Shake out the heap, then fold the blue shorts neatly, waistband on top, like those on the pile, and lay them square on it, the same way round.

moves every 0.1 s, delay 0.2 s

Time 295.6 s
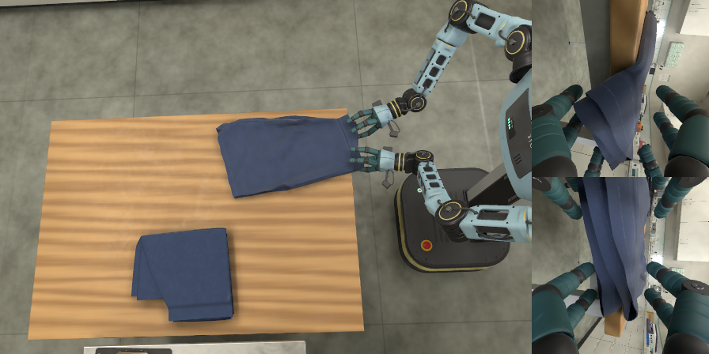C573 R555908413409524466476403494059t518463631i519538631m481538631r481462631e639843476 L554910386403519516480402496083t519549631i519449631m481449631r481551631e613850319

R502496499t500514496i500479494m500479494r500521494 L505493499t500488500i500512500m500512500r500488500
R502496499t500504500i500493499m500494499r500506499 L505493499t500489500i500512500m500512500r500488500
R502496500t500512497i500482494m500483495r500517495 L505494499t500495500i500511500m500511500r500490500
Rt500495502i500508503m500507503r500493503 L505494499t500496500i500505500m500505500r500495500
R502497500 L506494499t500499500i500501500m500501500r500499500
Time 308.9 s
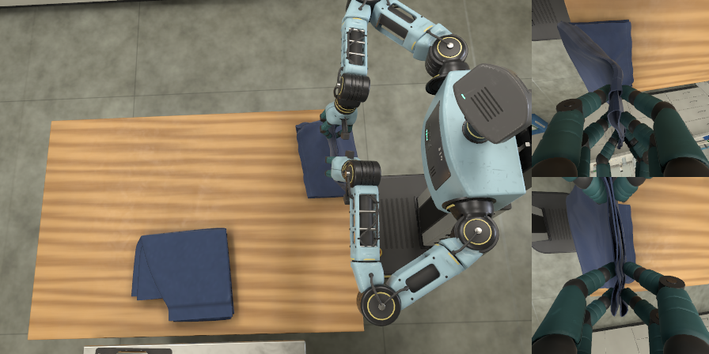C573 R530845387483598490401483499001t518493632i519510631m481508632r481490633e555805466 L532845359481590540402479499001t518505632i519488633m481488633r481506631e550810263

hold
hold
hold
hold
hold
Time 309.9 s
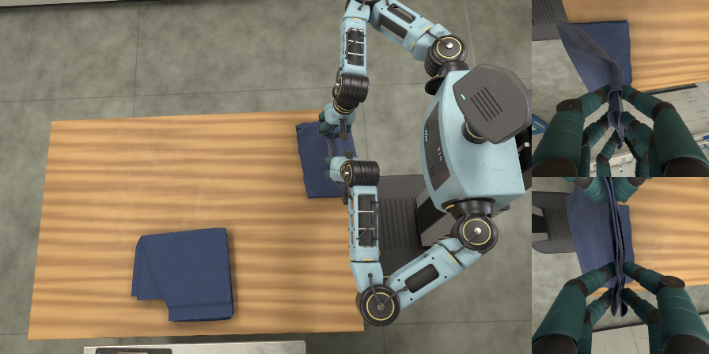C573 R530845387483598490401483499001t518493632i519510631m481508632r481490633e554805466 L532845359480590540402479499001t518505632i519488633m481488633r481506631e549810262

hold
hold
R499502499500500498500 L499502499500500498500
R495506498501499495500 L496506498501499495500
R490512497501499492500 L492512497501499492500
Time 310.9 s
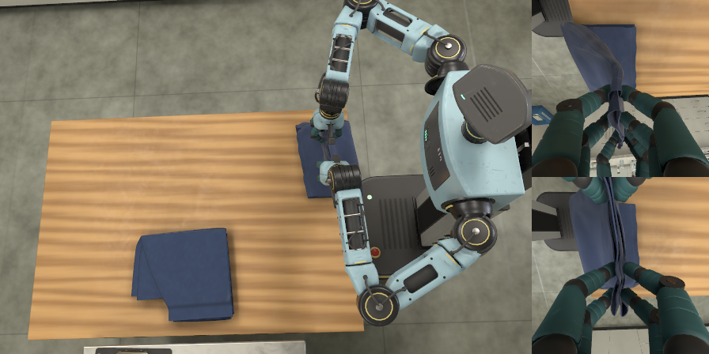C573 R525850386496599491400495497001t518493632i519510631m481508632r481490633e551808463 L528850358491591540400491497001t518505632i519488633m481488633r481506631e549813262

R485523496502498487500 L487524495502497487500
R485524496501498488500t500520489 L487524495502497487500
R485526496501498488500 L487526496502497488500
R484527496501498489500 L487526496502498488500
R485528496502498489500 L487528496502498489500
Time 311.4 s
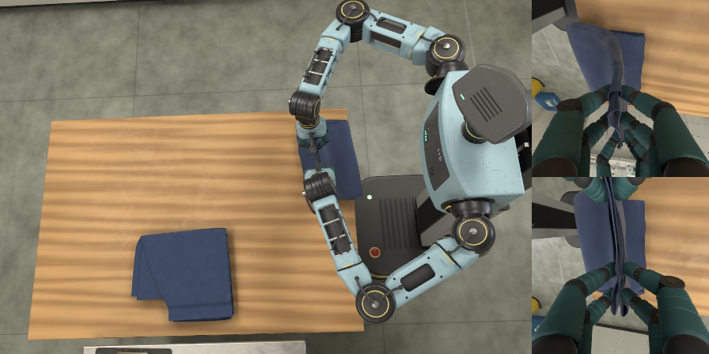C573 R518861384518598493402518494001t518493632i519510631m481507632r481490633e546812455 L521861357510590543401513494001t518505632i519487633m481488633r481506631e549819264

R485528496502498489500 L487528496502498489500
R486529496502498490500 L488529496502498489500
R487530496502498490500 L489529496502498489500
R488530497502498490500 L490530497501498489500i500531483
R490530497502498490500 L492531498501498490500
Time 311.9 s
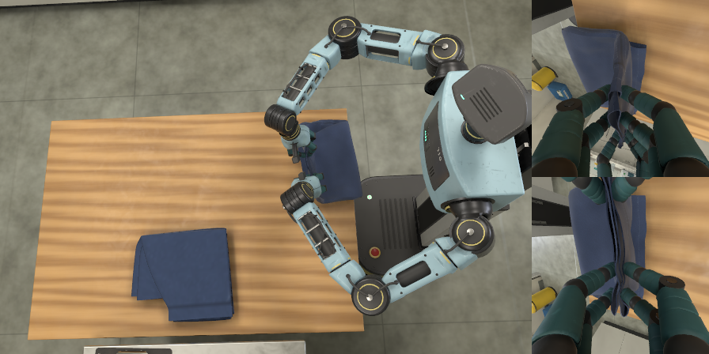C573 R512872383534594495406533491001t518493632i519510631m481507632r481490633e542818445 L516872355523587545405529492001t518505632i519487633m481488633r481506631e549825269

R491531498502498491500 L493532498502498490500e497511517
R493531498502499492500 L495531498502498491500
R496526499502499493500 L497525499501498493500
R498518499 L499518499501499495500
R500510500501500498500 L500510499
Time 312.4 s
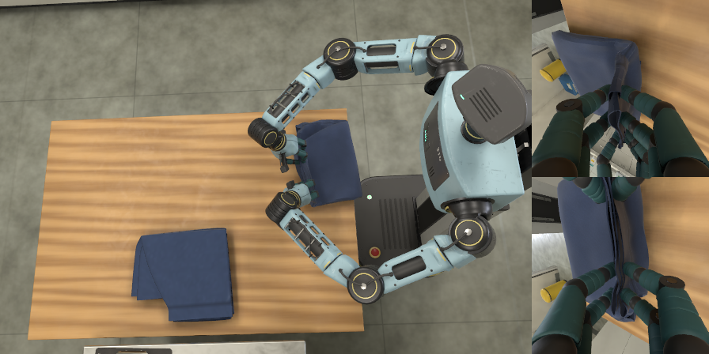C573 R507887382549587499413549490001t518493632i519510631m481507632r481490633e539823432 L512887354536580547411546491001t518505632i519487633m481488633r481506631e548830276

hold
hold
hold
hold
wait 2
R502499502 L501499501
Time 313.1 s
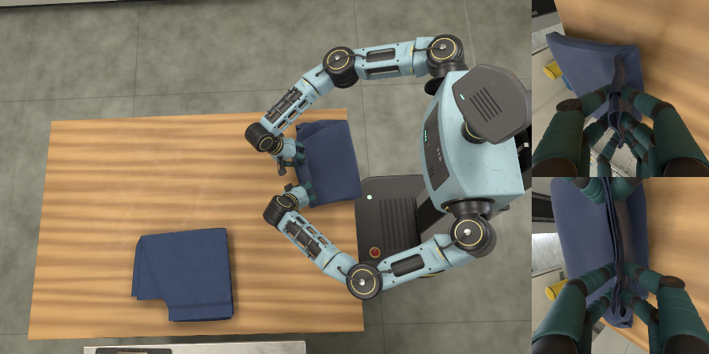C573 R507890382552586500415552490001t518493632i519510631m481507632r481490633e539825426 L512890354538579548413548490001t518505632i519487633m481488633r481506631e548832278

hold
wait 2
R501500500
hold
hold
R499500500 L499500500
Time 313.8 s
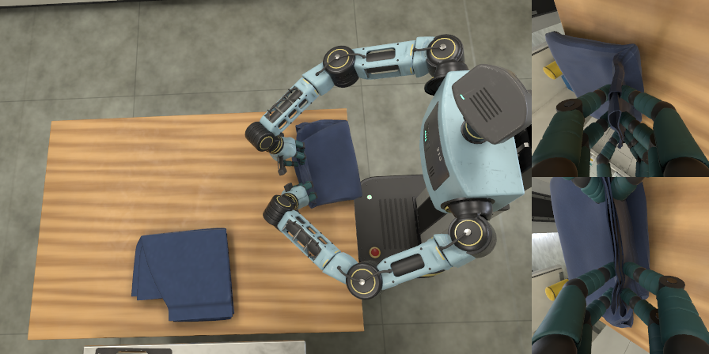C573 R507890382552586500415551490001t518493632i519510631m481507632r481490633e539825427 L511890355538579548413548490001t518505632i519487633m481488633r481506631e547832279

R497501500 L497501500
R494502500 L494503499
R492504499 L491504499
R491504499 L490504499
R490505499 L489504498
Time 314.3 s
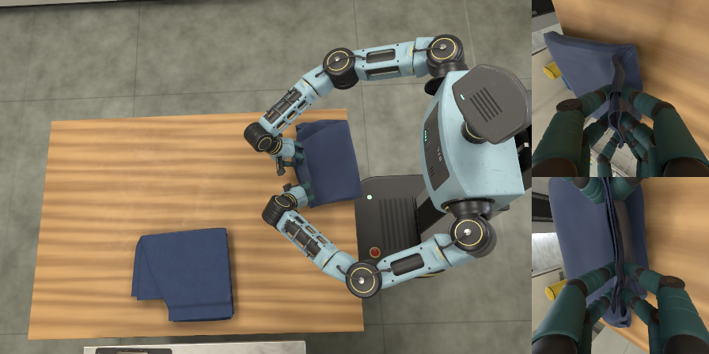C573 R506891382552585500415552490001t518493632i519510631m481507632r481490633e539825425 L510891354539579548413548490001t518505632i519487633m481488633r481506631e547832280

R490504499 L490504498
R491504499 L490504498
R493503499 L492504499
R496502499 L494503500
hold
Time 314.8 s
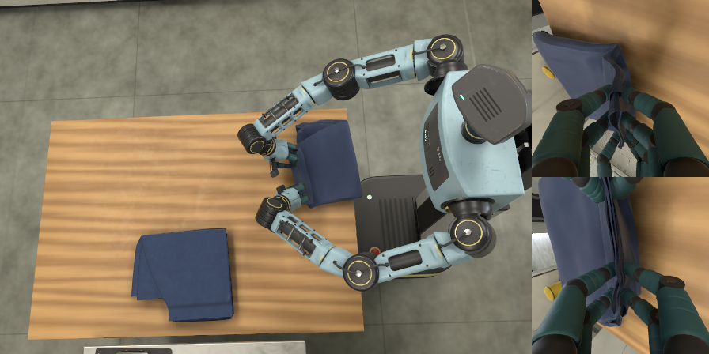C573 R501893381552585500415552490001t518493632i519510631m481507632r481490633e538825415 L505893354539579548413549490001t518505632i519487633m481488633r481506631e546832284

hold
L501499500
hold
hold
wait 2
R504499502
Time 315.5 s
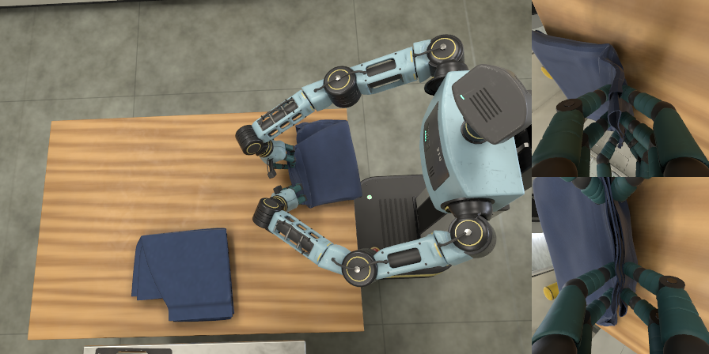C573 R499894381552586500415552490001t518493632i519510631m481507632r481490633e538825410 L503894354538579548413548490001t518505632i519487633m481488633r481506631e545832287

hold
hold
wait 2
R500499500499501501500 L499500500499501501500
R497500500499501502500 L496500499499501502500
R493500499499501504500 L492501499499501504500
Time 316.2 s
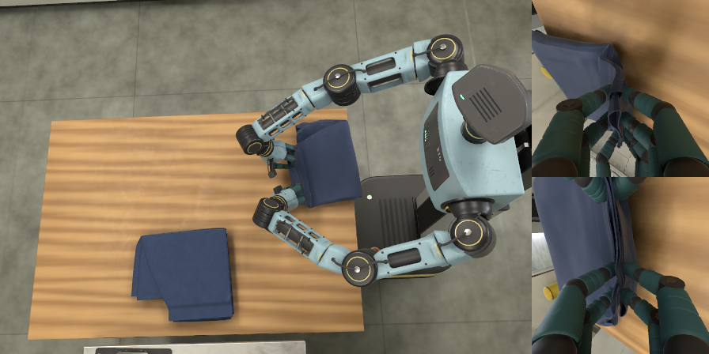C573 R499894381552586500415551490001t518493632i519510631m481507632r481490633e538825412 L503894354538579548413548490001t518505632i519487633m481488633r481506631e545832287

R491501499499500506500 L489501498499500506500
R489501499499500507500 L488501498499500507500
R489501499499500507500 L488501498499500507500
R491500499499501506500 L490501499499500506500
R495500499499500505500 L493501499499500505500
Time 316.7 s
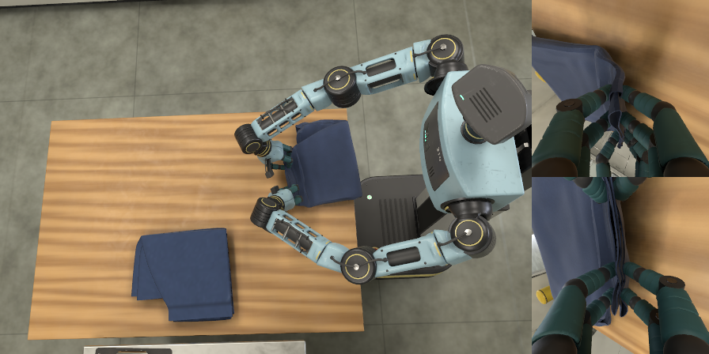C573 R496895381547588498412546490001t518493632i519510631m481507632r481490633e538824410 L499894353534582547410543491001t518505632i519487633m481488633r481506631e544831288

R498499500
L499499500
hold
hold
hold
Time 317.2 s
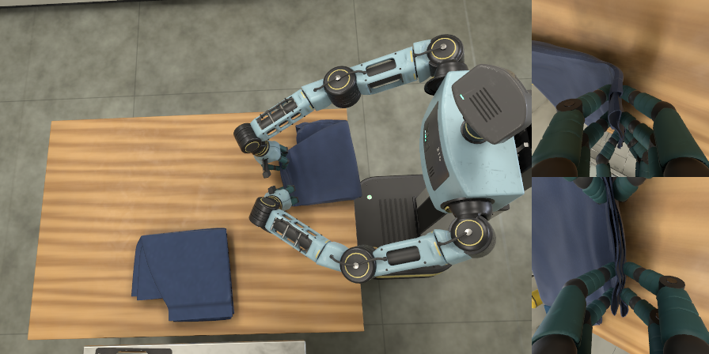C573 R492895380541591497409541490001t518493632i519510631m481507632r481490633e538824410 L496895353529584546408537490001t518505632i519487633m481488633r481506631e544831289

R505493501500501501500 L504493500
R507485502 L507485500500500501500
R512475503500500503500e495491543 L511475501499500503500
R516467504499500503500e496487546 L514468502499500504500e502488476
R520463504499500504500 L517464503499500504500e503486475
R521462504499500504500 L519463504500501504500e503486477
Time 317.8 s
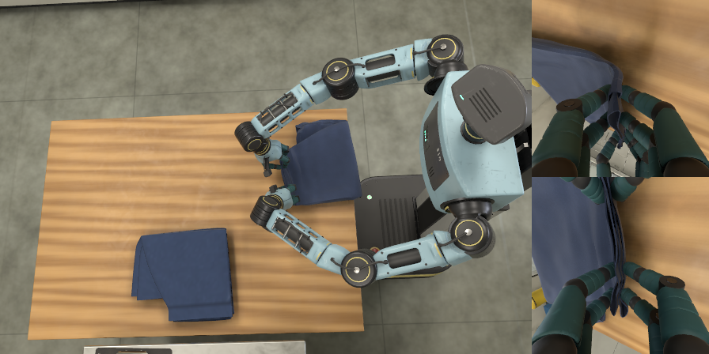C573 R493891380540592497408539491001t518493632i519510631m481507632r481490633e537823418 L497891353528585546407536490001t518505632i519487633m481488633r481506631e544830285

R521463504499500503500 L521462504500501504500
R522463504499500503500 L522463504500501503500
R523464504499500503500 L522463503500500503500
R523464505499500503500 L523464503499500503500
R524465505499500503500 L524465504499500503500
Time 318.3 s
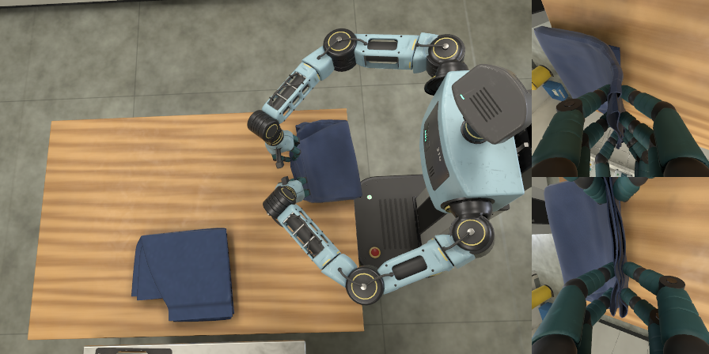C573 R500878382534594497406533490001t518493632i519510631m481507632r481490633e538817436 L504877354522587545405529490001t518505632i519487633m481488633r481506631e546824274

R525466505499500503500 L525466505499500503500
R527467505499500503500 L527467505500501503500
R528468505499500503500e507487519 L528468505500501504500e502486490
R530470505499500503500e507487518 L530470505500501504500
R532471505500500503500 L531472505499500504500
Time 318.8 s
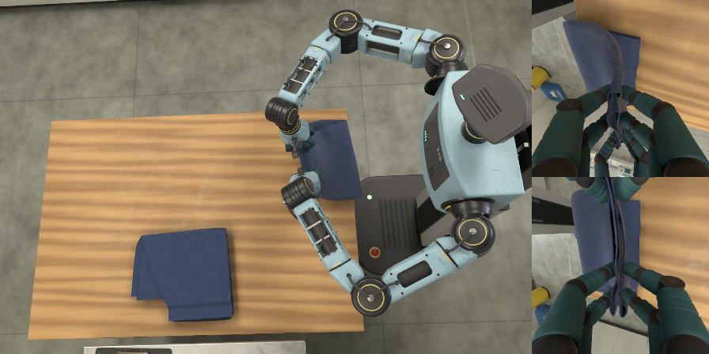C573 R510863383528596495404527490001t518493632i519510631m481507632r481490633e542812448 L514863355517588544404524489001t518505632i519487633m481488633r481506631e547819268

R534475506500500503500 L534475506499500503500
R535477506499500503500 L535478506499500503500
R536480507499500503500 L537480507500500503500
R537482507499500503500 L538482507500500503500
R539486507500500503500 L540486507500500503500
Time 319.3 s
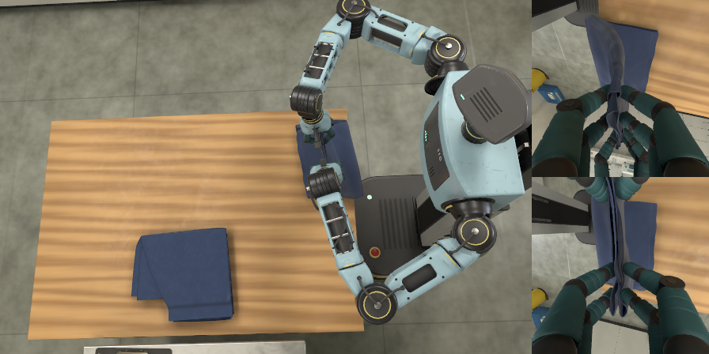C573 R523851385522597495403521490001t518493632i519510631m481507632r481490633e546808456 L526851357512590543402518489001t518505632i519487633m481488633r481506631e549814263

R540490507500499502500 L540490507499500503500
R540495507500499501500 L541496508e498494501
R538502507 L539502508500500501500
R530513506500499499500 L531513506
R521522504 L522522504500500498500
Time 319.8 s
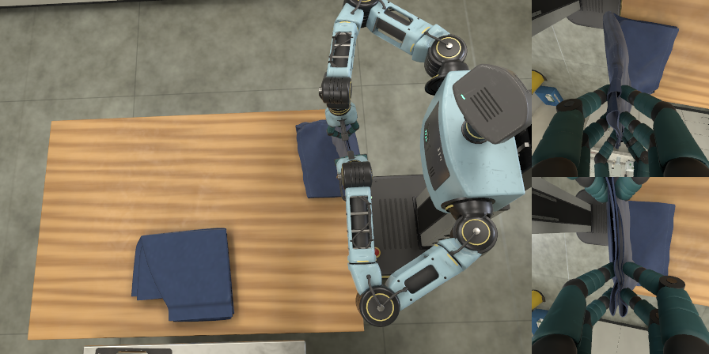C573 R540845388516598494402516489001t518493632i519510631m481507632r481490633e551806463 L544845360506590542401512489001t518505632i519487633m481488633r481506631e549811263

R510524501500499498500 L511524501
R503520500500500498500 L503520500
R501512500 L500513499
hold
R501501500
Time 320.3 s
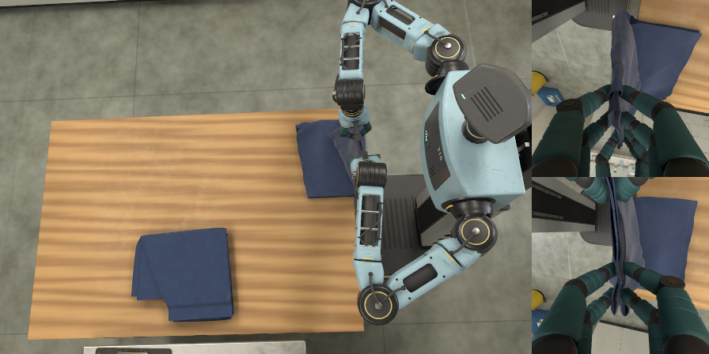C573 R548852389518598494402517488001t518493632i519510631m481507632r481490633e554809466 L552852361507590542402513488001t518505632i519487633m481488633r481506631e549814263

hold
hold
hold
hold
hold
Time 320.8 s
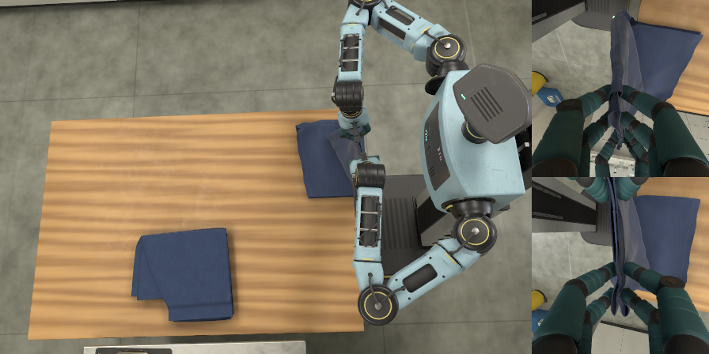C573 R548854389518598494402517488001t518493632i519510631m481507632r481490633e555810466 L552854361507590542402514488001t518505632i519487633m481488633r481506631e549815263

R500499498
hold
hold
hold
R501500500
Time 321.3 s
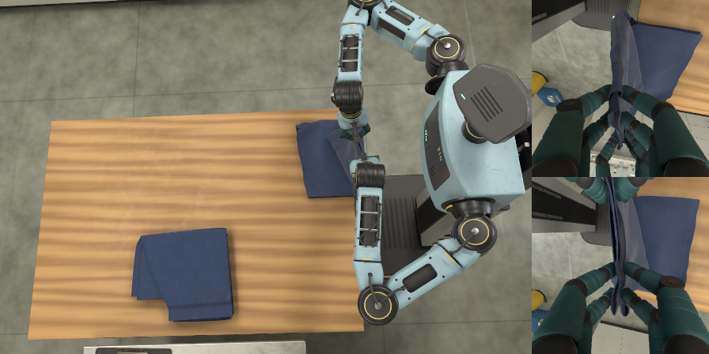C573 R548854389518598494402518488001t518493632i519510631m481507632r481490633e554810466 L552854361507590542402514488001t518505632i519487633m481488633r481506631e549815263

hold
hold
hold
hold
hold
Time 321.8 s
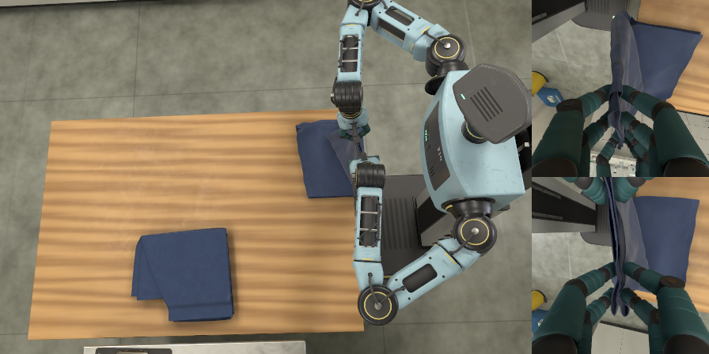C573 R548854389518598494402517488001t518493632i519510631m481507632r481490633e554810466 L552854361507590542402514489001t518505632i519487633m481488633r481506631e549815263

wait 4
R500499499
R496499499501500499500 L496499499501500499500
R489500498 L489499497501499498500
R481501496501500497500e492499491 L480500496501499497500
R474502494501500496500e489498487 L474502494501500496500
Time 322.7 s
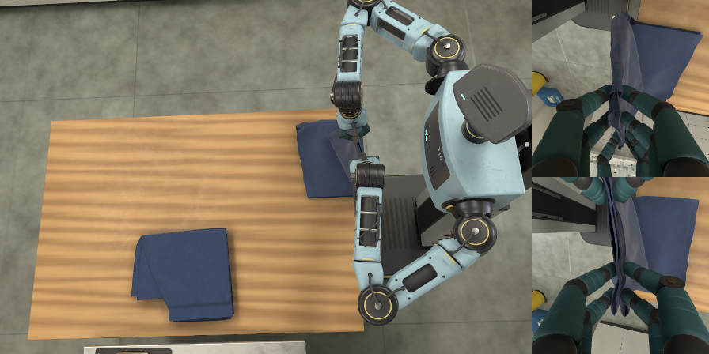C573 R547854389519598494402518488001t518493632i519510631m481507632r481490633e554810466 L552854361508590542402514489001t518505632i519487633m481488633r481506631e549815262

R470503494501500496500 L470503494501500496500
R469504494501500496500 L469505494501500496500
R470507494501500496500 L470507494501500495500
R471511494501500495500 L471511494501500495500
R472515495501500495500 L472515494501500495500
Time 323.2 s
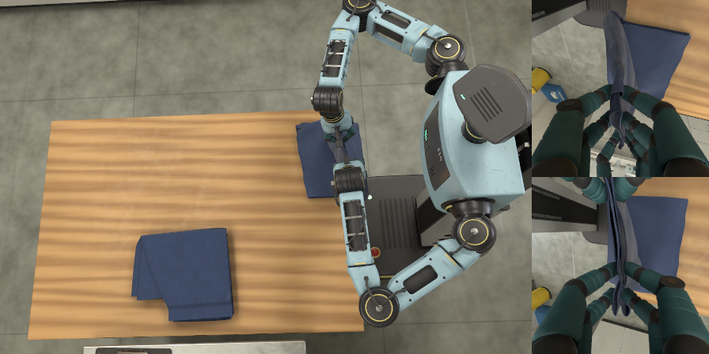C573 R536855387525597495404524488001t518493632i519510631m481507632r481490633e550810461 L541855360513589544403520488001t518505632i519487633m481488633r481506631e550816262

R473517495501500496500 L473518494501499496500
R475519495501500496500 L475519495501499496500
R476521495501500496500 L476520495501499496500
R477522495501500496500 L477521495501500495500
R477522496501500496500 L477522495501500495500
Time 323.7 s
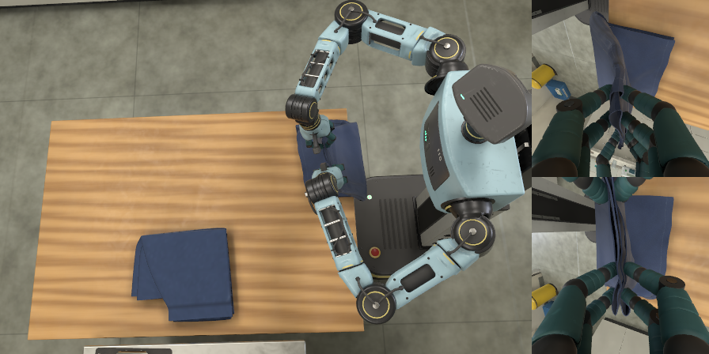C573 R524861385532595497406532489001t518493632i519510631m481507632r481490633e545813453 L529861358520587545405528489001t518505632i519487633m481488633r481506631e550820264

R477523496501500496500 L477523496501500495500
R478523496501500496500 L478523496501499496500e495506512
R479524496501500496500 L479524496501499496500
R480525496501500496500 L480525496501499496500
R481526497501500496500 L482526496501500495500
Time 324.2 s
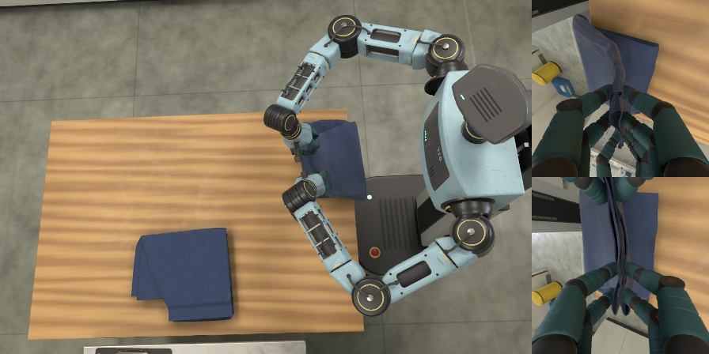C573 R514871384540592498409539489001t518493632i519510631m481507632r481490633e541817444 L518871356527585546407536489001t518505632i519487633m481488633r481506631e548824269

R482527497501500496500 L483527496501500495500
R484528497501500497500 L484528497501500496500
R485529497501500497500 L485528497501499497500
R487530497501500498500 L487529497500499498500
R488529498500500498500 L489529498500499498500
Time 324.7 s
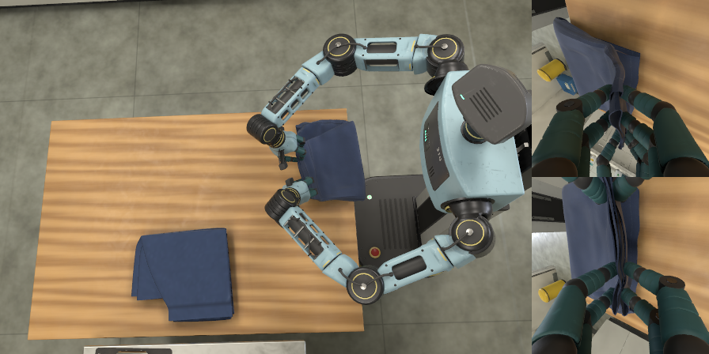C573 R506881383546589499412546489001t518493632i519510631m481507632r481490633e538821432 L511881355533582547410542490001t518505632i519487633m481488633r481506631e546828276

R492525498500500498500 L492524498500500498500
R495518499 L495518499
R498510500
hold
R502501500 L501500500
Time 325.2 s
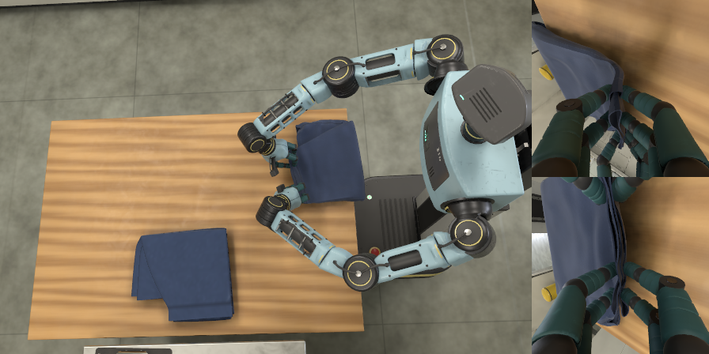C573 R500893382551586499414551490001t518493632i519510631m481507632r481490633e538825417 L505893354537580548412547490001t518505632i519487633m481488633r481506631e546832284

hold
hold
hold
hold
hold
